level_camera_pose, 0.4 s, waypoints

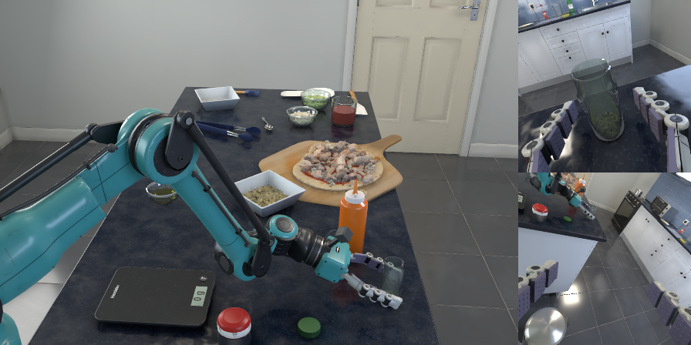R -51 502 269, 58 37 72, 81 -29 -50, 116. L 276 724 888, 91 35 -21, -23 0 -97, 80. Camera 763, 0 46 89, 100 0 0
R487625317558537572581471450116 L569681472591535479477500403080

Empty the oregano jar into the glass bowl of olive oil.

L570681472591535479478500403080
